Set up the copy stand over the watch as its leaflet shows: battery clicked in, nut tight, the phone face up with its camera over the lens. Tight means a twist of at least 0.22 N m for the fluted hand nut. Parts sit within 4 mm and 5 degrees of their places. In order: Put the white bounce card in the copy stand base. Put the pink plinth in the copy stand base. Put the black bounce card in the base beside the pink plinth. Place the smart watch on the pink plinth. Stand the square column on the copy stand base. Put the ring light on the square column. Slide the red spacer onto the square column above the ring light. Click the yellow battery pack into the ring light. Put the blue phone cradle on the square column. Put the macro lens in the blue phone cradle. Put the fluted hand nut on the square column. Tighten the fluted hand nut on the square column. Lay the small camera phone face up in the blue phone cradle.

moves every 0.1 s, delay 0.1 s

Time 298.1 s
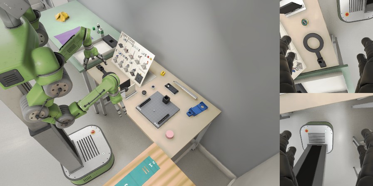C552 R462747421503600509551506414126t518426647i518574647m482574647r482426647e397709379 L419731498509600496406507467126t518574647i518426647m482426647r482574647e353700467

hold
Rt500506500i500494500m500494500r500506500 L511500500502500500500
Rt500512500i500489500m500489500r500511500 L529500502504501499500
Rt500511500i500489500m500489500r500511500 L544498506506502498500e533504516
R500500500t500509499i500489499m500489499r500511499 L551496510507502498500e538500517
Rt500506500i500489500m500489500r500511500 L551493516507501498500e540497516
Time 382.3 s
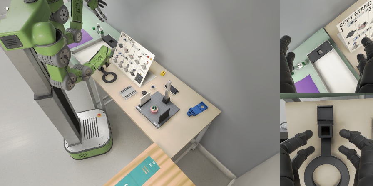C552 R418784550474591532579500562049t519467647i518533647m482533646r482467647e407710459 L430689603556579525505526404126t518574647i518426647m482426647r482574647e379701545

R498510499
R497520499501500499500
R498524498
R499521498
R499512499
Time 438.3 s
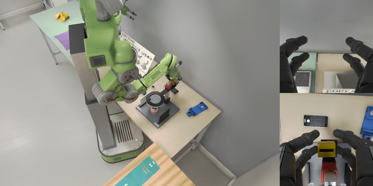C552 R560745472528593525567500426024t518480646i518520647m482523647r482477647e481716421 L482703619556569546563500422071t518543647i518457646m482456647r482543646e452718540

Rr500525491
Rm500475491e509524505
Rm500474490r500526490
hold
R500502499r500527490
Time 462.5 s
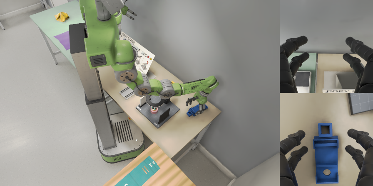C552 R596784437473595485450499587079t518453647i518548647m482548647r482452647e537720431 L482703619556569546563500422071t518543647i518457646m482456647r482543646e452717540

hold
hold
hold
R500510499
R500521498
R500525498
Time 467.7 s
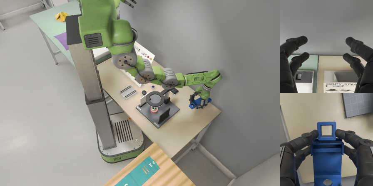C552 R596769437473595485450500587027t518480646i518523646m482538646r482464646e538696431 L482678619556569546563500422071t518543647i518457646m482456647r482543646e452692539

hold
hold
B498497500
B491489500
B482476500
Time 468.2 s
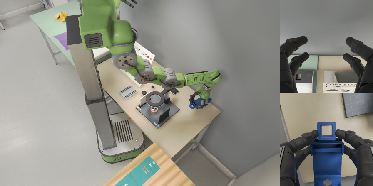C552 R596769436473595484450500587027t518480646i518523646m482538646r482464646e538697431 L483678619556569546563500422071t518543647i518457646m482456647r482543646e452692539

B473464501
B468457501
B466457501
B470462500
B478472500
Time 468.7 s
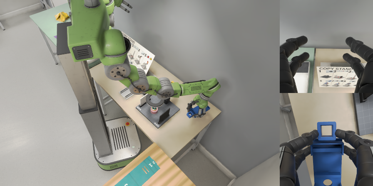C552 R587769415473595485450500587027t518480646i518523646m482538646r482464646e529697411 L473677597556568546563500423071t518543647i518457646m482456647r482543646e443692518

B489485500
hold
hold
hold
hold
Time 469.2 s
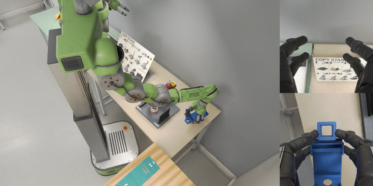C552 R584769408473595484450500586027t518480646i518523646m482538646r482464646e526696403 L470678590556569546563500423071t518543647i518457646m482456647r482543646e439692511

hold
hold
hold
hold
hold
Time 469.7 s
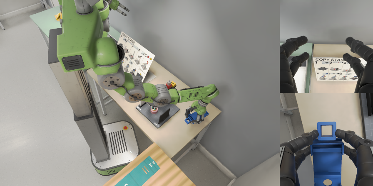C552 R583769407473595485450500587027t518480646i518523646m482538646r482464646e526697402 L469677589556568546563500423071t518543647i518457646m482456647r482543646e439692510

hold
R496492502499507497500
R492485503499515495500
R490482505499519494500
R490483506499519494500
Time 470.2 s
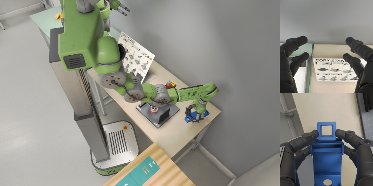C552 R583766409475596486459503591027t518480646i518523646m482538646r482464646e523698402 L470678590556569546563500423071t518543647i518457646m482456647r482543646e439692510

R491483507499519495500
R492484507499519496500
R492484508499519496500
R491484508499519495500
R491483507500519495500
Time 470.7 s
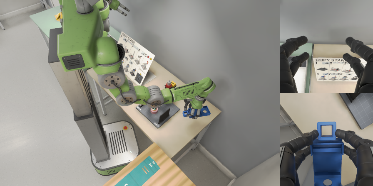C552 R579758413481598491492507599027t518480646i518523646m482538646r482464646e515700402 L470678590556569546563500423071t518543647i518457646m482456647r482543646e440692510

R491484507500519496500
R491484507500519497500
R491484508500520497500
R491485508500520496500
R490485509501519496500
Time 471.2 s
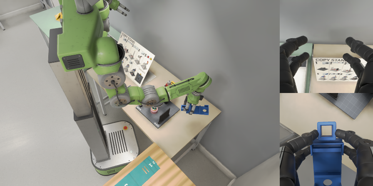C552 R575749417486599496527507596027t518480646i518523646m482538646r482464646e509698401 L469678590556569546563500423071t518543647i518457646m482456647r482543646e440692510

R490485509501519497500
R490485508501519497500
R490486508501519497500
R491486509502519497500
R491486509502519498500
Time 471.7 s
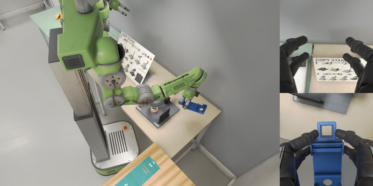C552 R570742423493600501559504581027t518480646i518523646m482538646r482464646e502695401 L469678590556569546563500423071t518543647i518457646m482456647r482543646e440692510

R490486509502519498500e490496500
R490486510502520498500t500531484m501450478r501548478e491498500
R490486510502520498500e491498500
R490486510502519498500
R489487510502519498500
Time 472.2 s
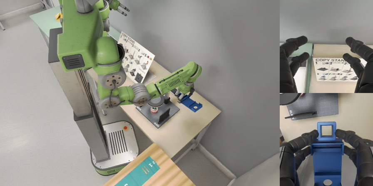C552 R566735429498600506584498555027t518480646i518523646m482538646r482464646e497693401 L470678590556569546563500423071t518543647i518457646m482456647r482543646e440692510

R489488510503519498500
R489488510503519498500
R489488510503519498500
R489488511504519499500
R489489511504519499500
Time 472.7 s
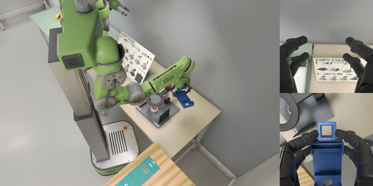C552 R561729435505599510597493523027t518480646i518523646m482538646r482464646e490691400 L469678590556569546563500423071t518543647i518457646m482456647r482543646e440692510

R489489512504519499500
R488490512504519499500e491501500
R488491512504519499500e492505501
R488492512504519500500
R488492513505519500500
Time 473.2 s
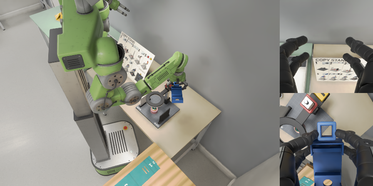C552 R556724442511598514599490488027t518480646i518523646m482538646r482464646e485691400 L470678590556569546563500423071t518543647i518457646m482456647r482543646e440693511

R487495513505519500500
R487497513505519500500
R487498514506519500500
R487501514506518500500
R488504514506518500500
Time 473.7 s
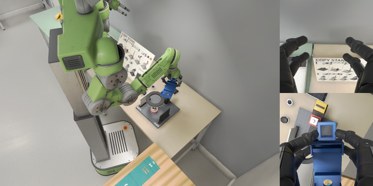C552 R550722449517597517588493454027t518480646i518523646m482538646r482464646e480690399 L469678590556569546563500423071t518543647i518457646m482456647r482543646e440692511

R489506513506518500500
R489508513506519500500
R490509511506517500500
R494506506504511500500
hold
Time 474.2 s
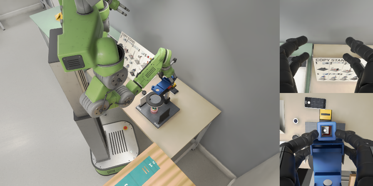C552 R545725457523595520569499427027t518480646i518523646m482538646r482464646e475692397 L469678590556569546563500423071t518543647i518457646m482456647r482543646e440692511

R499500499
Re506515505
hold
R500499499
R500500499
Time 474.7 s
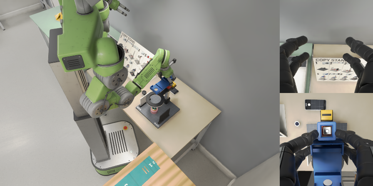C552 R544726458524595521566500425027t518480646i518523646m482538646r482464646e474694397 L469678590556569546563500423071t518543647i518457646m482456647r482543646e440692511

R499506498500500501500
R499512498499500501500
R499514498499500501500
R500512498t500530485i501454473m501450478r501548478
R500512498
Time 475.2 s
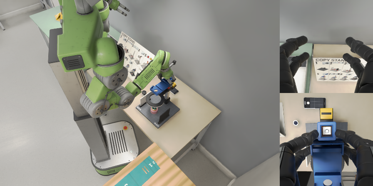C552 R544730458523595520566500425027t518480646i518523646m482538646r482464646e474695397 L469678590556569546563500423071t518543647i518457646m482456647r482543646e440692511

R500512498500499500500
R500512498
R500512498500500500500
R500508499
hold
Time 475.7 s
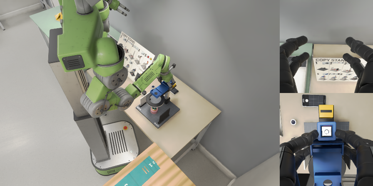C552 R545737457523595520566500425027t518480646i518523646m482538646r482464646e473697396 L469678590556569546563500423071t518543647i518457646m482456647r482543646e440692511

hold
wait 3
R499499498
hold
hold
hold
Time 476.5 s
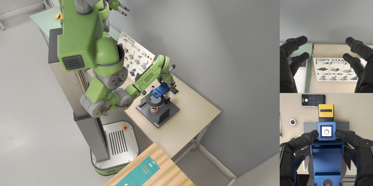C552 R545737457523595520566500425028t518479646i518523646m482538646r482464646e473697396 L469678590556569546563500423071t518543647i518457646m482456647r482543646e440692511

Rt500516494i501474490m501472493r501527493
Rt500500501i500499500m500499500r500501500
Rt500499500i500501500m500501500r500499500
Rt500499500i500501500m500501500r500499500
Rt500499499i500501500m500501500r500499500
Rt500498499i500502500m500502500r500498500
R500500499t500486499i500513499m500508500r500492500
Rt500479500i500518499m500513500r500487500
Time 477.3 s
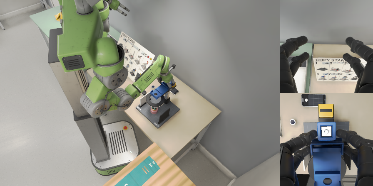C552 R545737457523595520566500425034t518476646i518526647m482541646r482460646e473697396 L469678590556569546563500423071t518543647i518457646m482456647r482543646e440692511

Rt500478500i500520499m500516500r500484500
Ri500513500m500511500r500490500
Rt500494500m500504500r500496500
Rm500499500r500501500
Rm500496500r500503500
Ri500501500m500495500r500505500
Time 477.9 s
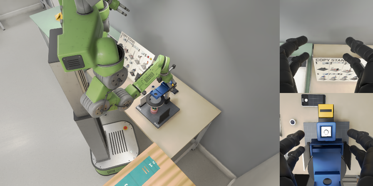C552 R545738457523595520566500425079t518452646i518547646m482556647r482446647e473697396 L469678590556569546563500423071t518543647i518457646m482456647r482543646e440692511

Rm500495500r500505500
Rm500495500r500504500
Rm500496500
R499492499t500503500i500494500m500495500r500505500
R499478499t500509500i500488500m500491500r500510500
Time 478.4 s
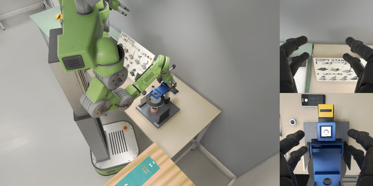C552 R545737457523595520566500425080t518452646i518548646m482549646r482451646e473697396 L469678590556569546563500423071t518543647i518457646m482456647r482543646e440692511

R501470503500498501500t500510500i500488500m500488500r500512500e509493508
R504471510500496501500t500508500i500488500m500488500r500512500e515493514
R507479521500494501500t500509500i500495500m500488500r500512500e520492519
R509487532501493502500t500506500i500495500m500495500r500505500e523491523
R509498540501492502500i500496500m500495500r500505500
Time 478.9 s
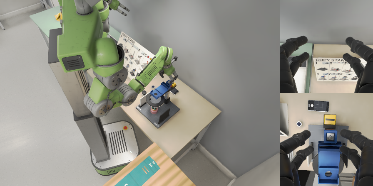C552 R547725463520596521571501429052t518465646i518534647m482534647r482467647e479694401 L469678590556569546563500423071t518543647i518457646m482456647r482543646e440692511

R507507544501492502500i500499500m500499500r500501500
R502519544501492502500t500507499i500489498m500488498r500512498
R496529541502491501500t500502500i500498500m500498500r500501500
R490536535503490501500t500505500i500492499m500492499r500508499
R485541529503490501500t500499501i500503501m500503501r500496501
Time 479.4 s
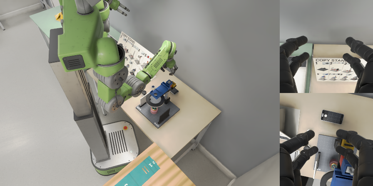C552 R549734486513596525581505441040t518471646i518527646m482527646r482474646e489692414 L470678590556569546563500423071t518543647i518457646m482456647r482543646e440693511

R482544522502491501500
R479547517502491501500
R477548514503491501500
R476549510503490501500
R476549509502490501500
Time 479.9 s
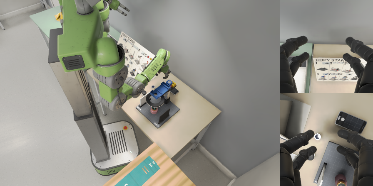C552 R539757497506596529589508455042t518470647i518529647m482529647r482471647e488699418 L469678590556569546563500423071t518543647i518457646m482456647r482543646e440693511

R477549508502491500500
R479546509503492500500
R483542509503493500500
R488529506502495500500
R494514502
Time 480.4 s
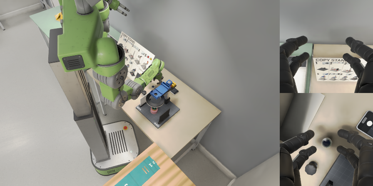C552 R529780503500595532594511469042t518470647i518529647m482529647r482471647e486705419 L469678590556569546563500423071t518543647i518457646m482456647r482543646e440693511

hold
R499501498
hold
R499506498
R499517497
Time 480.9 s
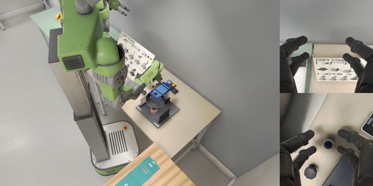C552 R528782503500595533595510470042t518470647i518529647m482529647r482471647e486706420 L469678590556569546563500423071t518543647i518457646m482456647r482543646e440693511

R499525497
R499525498
R499518499
hold
hold
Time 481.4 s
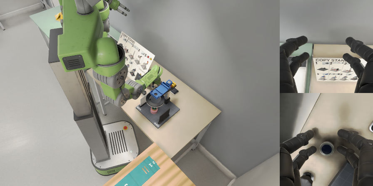C552 R528793503500595532595511470042t518470647i518529647m482529647r482471647e487708421 L470678590556569546563500423071t518543647i518457646m482456647r482543646e440693511

hold
Rt500506500i500494500m500494500r500506500
R500500499t500511500i500490500m500489500r500511500
Rt500505499i500494499m500494499r500506499
Rt500502500i500499500m500499500r500501500
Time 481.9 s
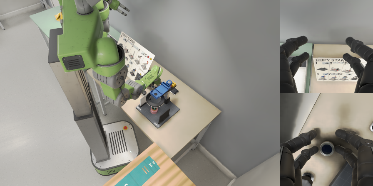C552 R528793503500595533595510470029t518478647i518523647m482523647r482477647e487708421 L469678590556569546563500423071t518543647i518457646m482456647r482543646e440693511

Rt500503500i500497500m500499500r500501500
Rt500506499i500493498m500492498r500508498
Rt500511496i500485495m500484495r500516495
Rt500513495i500481493m500479492r500521492
hold
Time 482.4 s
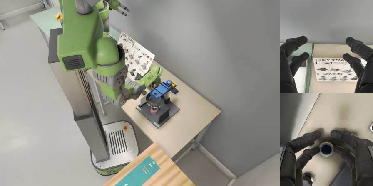C552 R528793503500595533595510470011t518486644i518513644m482521646r482480646e487708421 L469678590556569546563500423071t518543647i518457646m482456647r482543646e440693511

Rt500504498i500493497m500481493r500519493
Rt500490505i500514506m500498501r500502501
Rt500490504i500514506m500497501
hold
Rr500504500
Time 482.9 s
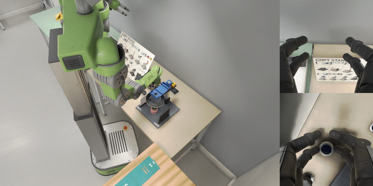C552 R528793503500595533595510470016t518483646i518515646m482521647r482479647e487708421 L469678590556569546563500423071t518543647i518457646m482456647r482543646e440693511

Rm500495499r500505499
R499491498
R499475497m500494498r500506498
R498459493e492499486
R497449487m500493498r500507498
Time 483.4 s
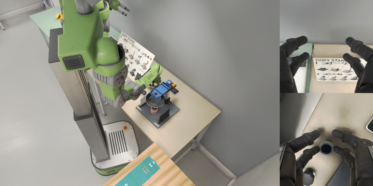C552 R528786502500594533595510470021t518481646i518518647m482521648r482479648e486708420 L470678590556569546563500423071t518543647i518457646m482456647r482543646e440693511

R496446481501501499500r500507498
R495446478m500493498r500508498
R493448474m500492497r500508497
R493449471500500500500
R492452468500501500500m500491497r500509497
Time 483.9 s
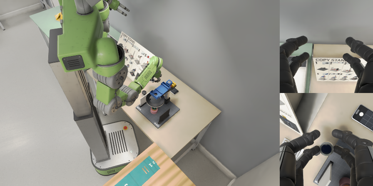C552 R525759492502594534595509469021t518481646i518518647m482521647r482479647e479705409 L469678590556569546563500423071t518543647i518457646m482456647r482543646e440692511

R491453466
R491456462r500509497
R493459458500500500500m500490497r500510497
R497465454500501500500e483491477
R502470451m500489497e483493479
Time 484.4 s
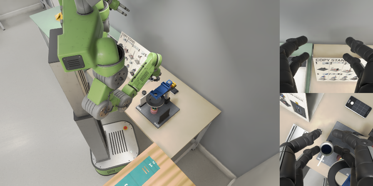C552 R521737473503593536594509468021t518481646i518518647m482521647r482479647e471699396 L469678590556569546563500423071t518543647i518457646m482456647r482543646e440692511

R507479448r500511496e483495483
R513488447500500500500m500489496e484498488
R513500451500501500500m500488496e485503491
R509509458r500512496
R504511471
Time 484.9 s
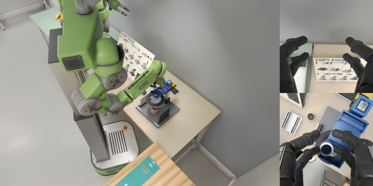C552 R525730448504593537594509466021t518481646i518518647m482521647r482480647e462698387 L469678590556569546563500423071t518543647i518457646m482456647r482543646e440693511

R501506486m500487496
hold
R499500499m500486495r500513496
hold
R500504499500500499500
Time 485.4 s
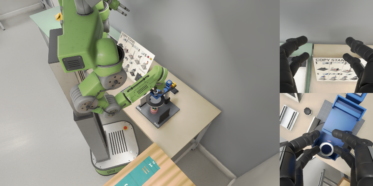C552 R526732442504593536594509466021t518481646i518518647m482520647r482480647e458699386 L469678590556569546563500423071t518543647i518457646m482456647r482543646e440693511

R500509500499500497500m500485495r500514496
R500512500499500496500
R500512499r500515496
R500509499
Rm500484494
